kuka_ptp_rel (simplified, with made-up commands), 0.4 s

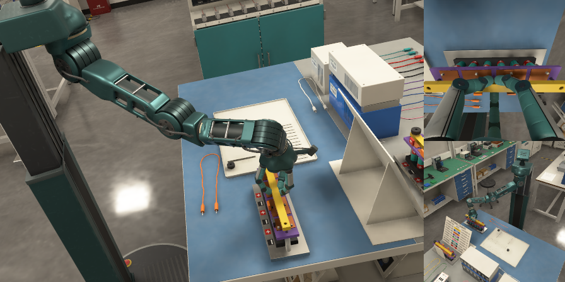R joints 49 59 38 40 -101 93, 498 -374 120, -5 3 -100, -70 -72 1, 15, tips 0 -11 150, 8 5 153, -23 13 152. Torso joints 682. Base. Camera 202 -1139 880, 15 81 -57, 94 -29 -18

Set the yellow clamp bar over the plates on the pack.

PTP_REL {A1 0.00, A2 0.10, A3 -0.67, A4 -0.07, A5 0.44, A6 -0.38}
GRIP(0.3)
SET_thumb({thumb_x 0.0, thumb_y 0.9, thumb_z -0.7})
